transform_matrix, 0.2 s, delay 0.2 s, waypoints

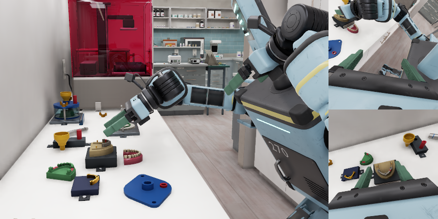R 670 -67 100, 82 -9 -56, -11 -99 -1, 65. L 348 119 241, 15 -77 -62, -92 -34 19, 110. Base. Camera 750 818 334, -26 -94 -20, -96 27 0
right matrix: 0.559 -0.113 0.822 0.670 -0.069 -0.994 -0.091 -0.067 0.827 -0.006 -0.563 0.100; gripper: 0.065
left matrix: 0.355 -0.922 0.152 0.348 -0.545 -0.336 -0.768 0.119 0.760 0.190 -0.622 0.241; gripper: 0.110
base: 0.000 0.000 0.000

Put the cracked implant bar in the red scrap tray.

right matrix: 0.569 -0.114 0.815 0.675 -0.074 -0.993 -0.088 -0.069 0.819 -0.010 -0.573 0.090
left matrix: 0.356 -0.922 0.151 0.348 -0.545 -0.336 -0.768 0.119 0.759 0.191 -0.622 0.241
base: 0.000 -0.001 0.000
